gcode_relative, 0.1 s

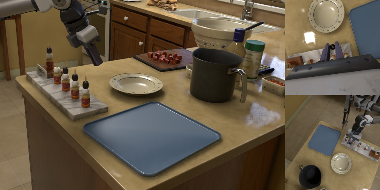R 725 52 145, 47 -7 -88, -13 -99 1, 17. Camera 142 -720 466, 66 63 -41, 71 -70 7

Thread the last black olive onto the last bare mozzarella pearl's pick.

G91 G1 X-6.9 Y20.9 Z3.4 A0.0 B0.0 C0.0 S14.0
